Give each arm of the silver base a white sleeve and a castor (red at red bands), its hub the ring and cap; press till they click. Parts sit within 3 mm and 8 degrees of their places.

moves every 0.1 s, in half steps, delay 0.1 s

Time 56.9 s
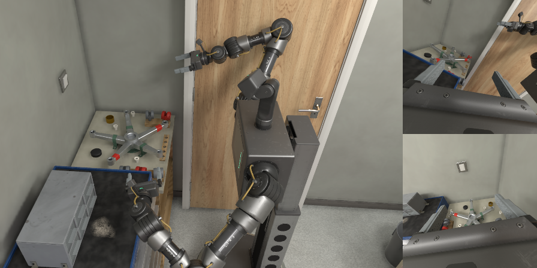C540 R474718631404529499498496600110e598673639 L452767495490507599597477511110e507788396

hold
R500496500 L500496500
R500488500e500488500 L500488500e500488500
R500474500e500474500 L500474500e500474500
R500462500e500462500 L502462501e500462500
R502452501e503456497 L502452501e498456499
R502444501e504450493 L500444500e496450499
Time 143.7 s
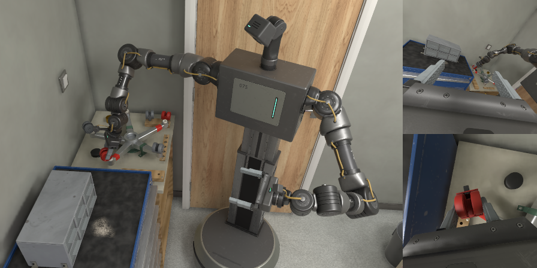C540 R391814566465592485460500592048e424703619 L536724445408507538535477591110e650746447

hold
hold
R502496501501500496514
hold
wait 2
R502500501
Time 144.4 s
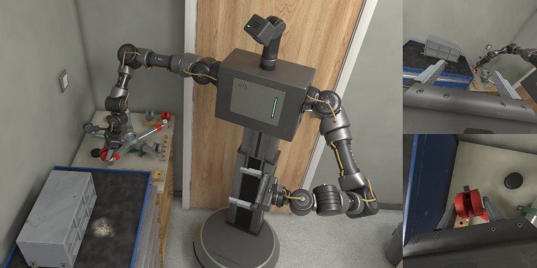C540 R391813566465593485460500592063e424703619 L536724445408507538535477591110e650746447

hold
R502496501
R504484501
R508464502500502500500
R511444505500504500500
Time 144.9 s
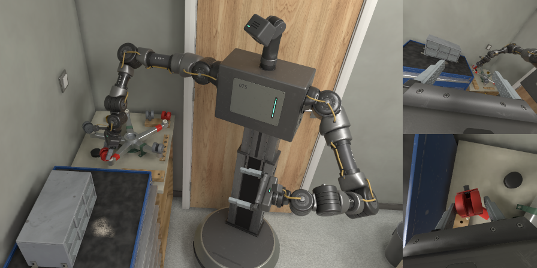C540 R391812566466593486460500592062e424702619 L536724445408507538535477591110e650746447

R516428517500512500500
R520424534499524502500
R525428552499534502500
R530442566499538502500
R532456573501538502500e519436515
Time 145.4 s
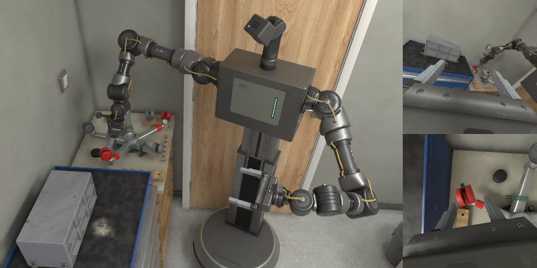C540 R395796572463593490475500597062e425685622 L536724445408507538535477591110e650746447

R532466579501540502500
R532474579499540504500
R536482582499540502500
R539486585501540502505
R537490583501540502500
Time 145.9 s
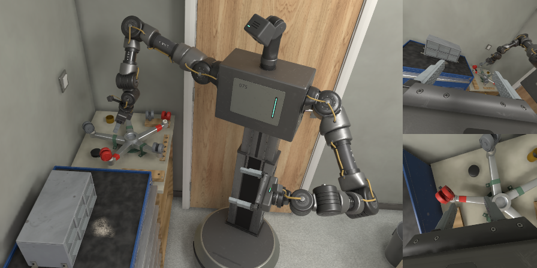C540 R404787592460592503509500600062e430670625 L536724445408507538535477591110e650746447

R539492583501540502500
R539496583501540502500
R541500584501540502500
R542502582501540502500
R544504582503538503500
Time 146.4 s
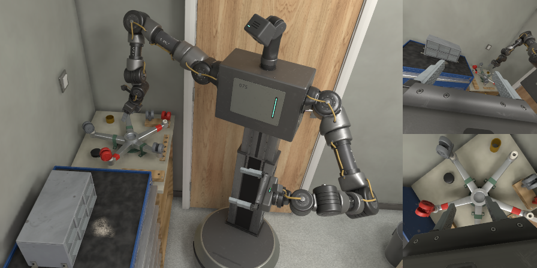C540 R414786612461590518542500591067e433664626 L536724445408507538535477591110e650746447

R546506583503540503500
R546510581503540503500
R547512579502540501500
R547514577502540501500
R547516577502540501500
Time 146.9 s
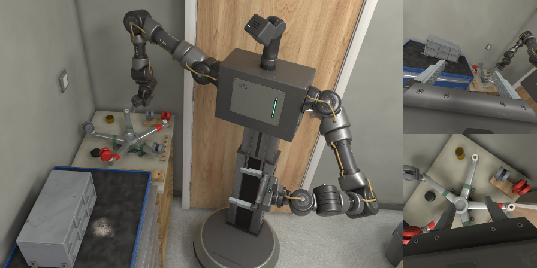C540 R425788633468589532571500571067e433663626 L536724445408507538535477591110e650746447

R550518576504540501500
R550522574504540501500
R551524572504540501500
R549528569504538501500
R550532568504540501500
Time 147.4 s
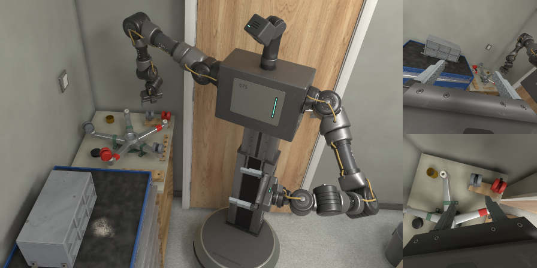C540 R437793651480588543590500543067e432669627 L536724445408507538535477591110e650746447

R549536563504540501500
R550540561504540501500
R551548557502540501500
R546558552502540499500
R542568545504540499500
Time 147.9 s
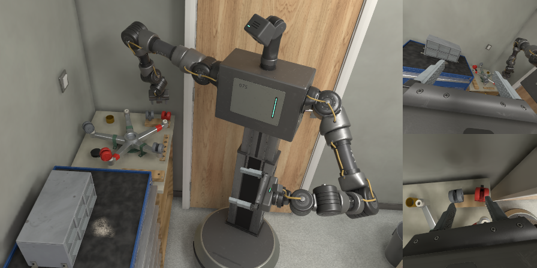C540 R450802667495587550600500509067e429682627 L536724445408507538535477591110e650746447

R535576532504534499500
R524578519502528501500
R512568508500518500500
R506548502
R502528499
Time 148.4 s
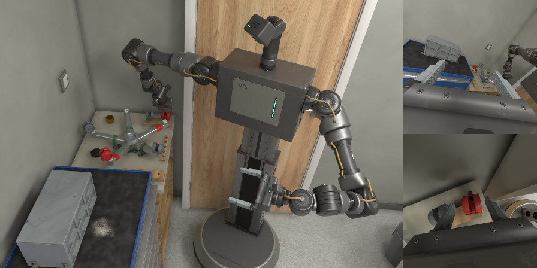C540 R457820675509586551598500482067e427703626 L536724445408507538535477591110e650746447

R501512498
hold
hold
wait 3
R499498502
hold
